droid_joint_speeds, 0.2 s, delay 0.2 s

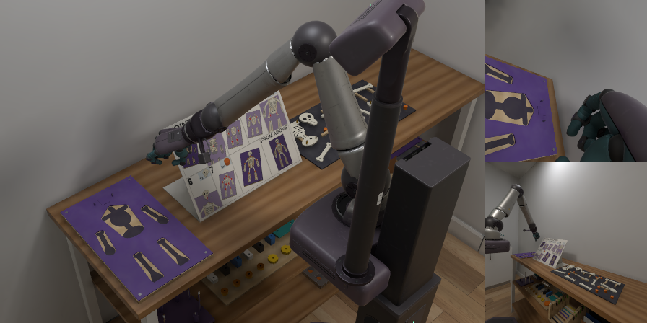R joints -15 28 11 110 -56 -7 21, 540 252 213, 30 -6 -95, 57 81 13, 13, tips 17 27 107, 17 67 108, 6 44 74, -10 40 66, -21 39 60. Torso joints 737. Base. Camera -571 927 1364, 57 -49 -66, -65 -76 0

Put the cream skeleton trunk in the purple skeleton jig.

[0.29, -0.10, -0.02, 0.16, 1.12, 0.27, -1.09, 0.86, 0.000, 0.000, 0.000, 0.000, 0.000, 0.000, 0.000, 0.000, 0.000, 0.000, 0.000, 0.000, 0.000, 0.000, 0.000, -0.002, 0.000, 0.000, 0.00]
